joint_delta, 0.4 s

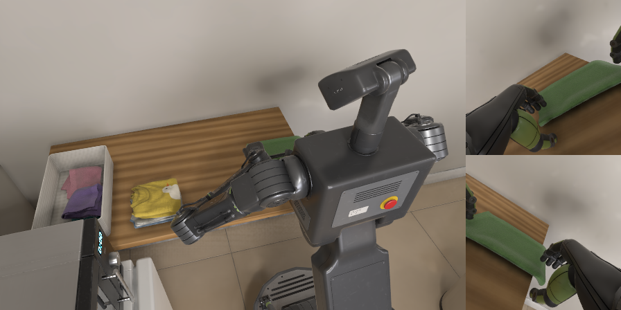R joints 49 42 -87 139 -1 -93 95, 378 -92 935, 27 13 -95, 96 -6 26, 53, tips 15 13 125, 21 81 125, 4 80 125, -12 81 122, -28 83 110. L joints 21 44 -53 138 1 -77 66, 393 109 934, 25 -17 -95, -96 7 -27, 54, tips 15 -12 125, 21 -81 125, 4 -81 125, -13 -81 122, -28 -84 109. Torso joints 477. Base. Camera -444 442 1863, 68 -19 -71, -29 -95 -3

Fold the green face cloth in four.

R566530571516671517436499t500500500i500500500m500500500r499499501l500500500 L622508531505721443405520t500510499i500489500m500489500r500489500l500490499 B500500500
